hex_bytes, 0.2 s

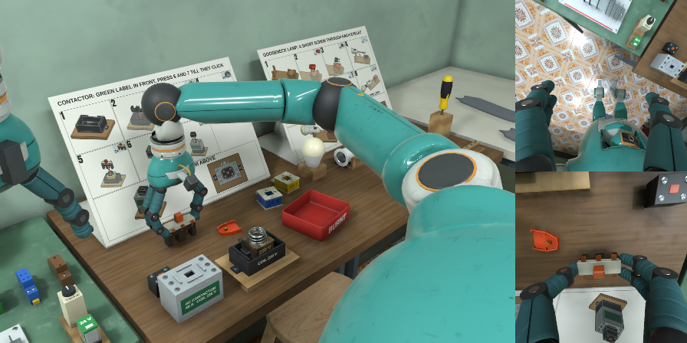R -159 507 733, 0 100 0, -76 0 -65, 55, tips 0 -39 146, 12 33 147, -12 33 147. L -221 280 332, 0 100 0, 47 0 89, 126, tips 0 75 145, 12 -74 147, -12 -74 147. Base. Camera 557, -1 48 88, 100 1 0

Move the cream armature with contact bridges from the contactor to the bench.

8007FE859800800800ADD800800800800800800800800800800800800800800800000800800800800800800800800800800800800
